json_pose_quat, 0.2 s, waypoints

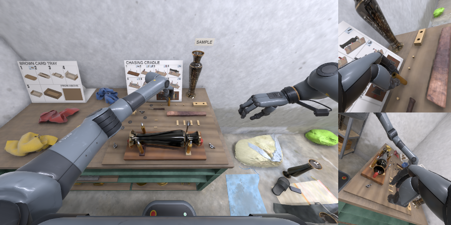R 462 -353 221, 5 23 -97, 17 96 24, 30, tips 17 24 123, 26 70 125, 6 70 125, -13 40 66. L 752 3 79, -2 -3 -100, -77 63 0, 5, tips 16 -33 123, 25 -60 125, 6 -51 122, -13 -41 59. Base. Head 0 47. Camera 130 0 600, 68 0 -73, 0 -100 0
{"right": {"position": [0.462, -0.353, 0.221], "rotation": [0.015, 0.085, 0.989, 0.120], "gripper": 0.030, "thumb": [0.017, 0.024, 0.123], "index": [0.026, 0.070, 0.125], "middle": [0.006, 0.070, 0.125], "ring": [-0.013, 0.040, 0.066]}, "left": {"position": [0.752, 0.003, 0.079], "rotation": [0.014, 0.428, -0.904, 0.009], "gripper": 0.005, "thumb": [0.016, -0.033, 0.123], "index": [0.025, -0.060, 0.125], "middle": [0.006, -0.051, 0.122], "ring": [-0.013, -0.041, 0.059]}, "base": [0.000, 0.000, 0.000], "head": [0.001, 0.821]}

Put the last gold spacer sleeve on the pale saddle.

{"right": {"ring": [-0.013, 0.041, 0.066]}, "left": {"position": [0.752, 0.003, 0.094], "gripper": 0.000, "thumb": [0.018, -0.045, 0.120], "index": [0.024, -0.050, 0.121], "middle": [0.006, -0.049, 0.122], "ring": [-0.013, -0.041, 0.058]}}
